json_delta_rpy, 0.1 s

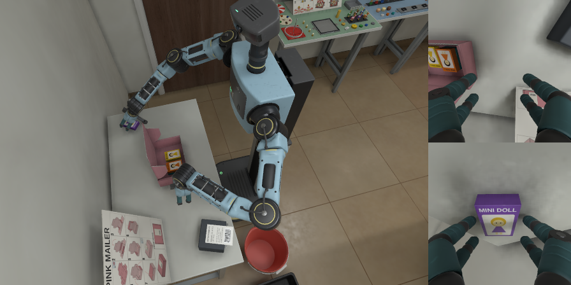R 645 -304 830, 41 -29 -87, 57 82 0, 70, tips 19 -43 131, 19 43 131, -19 42 131, -19 -43 131. L 423 242 971, 15 -14 -98, 0 99 -15, 69, tips 19 43 131, 19 -43 131, -19 -43 131, -19 42 131. Base. Camera 375 667 2016, -12 -51 -85, -97 25 -1

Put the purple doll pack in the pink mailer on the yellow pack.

{"right": {"grip": 0.63}}
